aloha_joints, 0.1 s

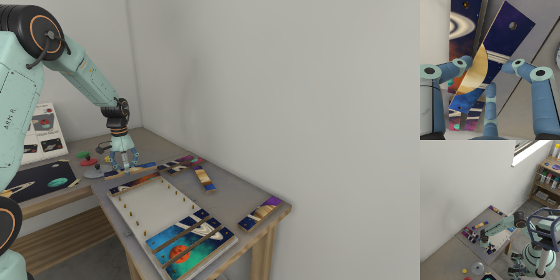R joints -16 18 106 -5 46 -32, 428 125 70, 0 -1 -100, 62 78 -1, 43, tips 0 -36 146, 21 15 145, -23 15 145. Torso joints 200. Base. Camera -109 -495 485, 85 38 -37, 41 -91 -1
[-0.281, 0.315, 1.857, -0.080, 0.802, -0.566, 0.31, 0.000, -0.036, 0.146, 0.021, 0.015, 0.145, -0.023, 0.015, 0.145, 0.200, 0.000, 0.000, 0.000]

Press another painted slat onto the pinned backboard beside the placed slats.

[-0.196, 0.248, 1.940, -0.059, 0.783, -0.271, 0.20, 0.000, -0.025, 0.143, 0.021, 0.006, 0.143, -0.022, 0.008, 0.144, 0.200, 0.000, 0.000, 0.000]
